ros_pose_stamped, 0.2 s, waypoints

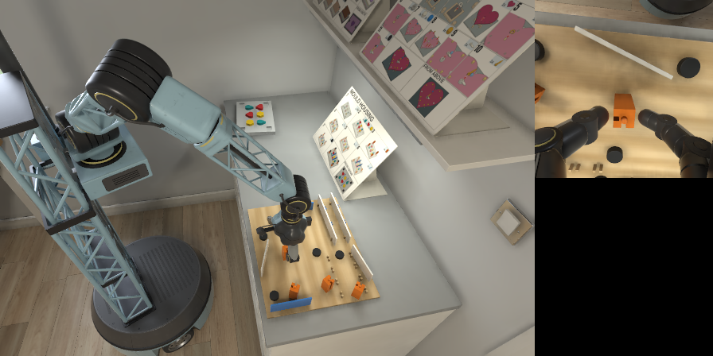R 433 -550 67, 2 4 -100, 38 93 5, 36, tips 0 -31 176, 30 119 162, 0 28 178, -30 125 156. Camera 50 -967 966, 41 57 -71, 82 -57 1
pose: {position: {x: 0.4332, y: -0.5500, z: 0.0666}, orientation: {x: 0.192, y: 0.981, z: 0.022, w: 0.005}}
gripper: {position: 0.0356}
thumb: {thumb_x: 0.0000, thumb_y: -0.0308, thumb_z: 0.1756}
index: {index_x: 0.0303, index_y: 0.1187, index_z: 0.1622}
middle: {middle_x: 0.0000, middle_y: 0.0281, middle_z: 0.1779}
ring: {ring_x: -0.0303, ring_y: 0.1250, ring_z: 0.1563}

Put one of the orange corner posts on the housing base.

pose: {position: {x: 0.4331, y: -0.5502, z: 0.0665}, orientation: {x: 0.192, y: 0.981, z: 0.022, w: 0.005}}
gripper: {position: 0.0268}
thumb: {thumb_x: 0.0000, thumb_y: -0.0274, thumb_z: 0.1756}
index: {index_x: 0.0303, index_y: 0.1242, index_z: 0.1566}
middle: {middle_x: 0.0000, middle_y: 0.0231, middle_z: 0.1779}
ring: {ring_x: -0.0303, ring_y: 0.1241, ring_z: 0.1565}
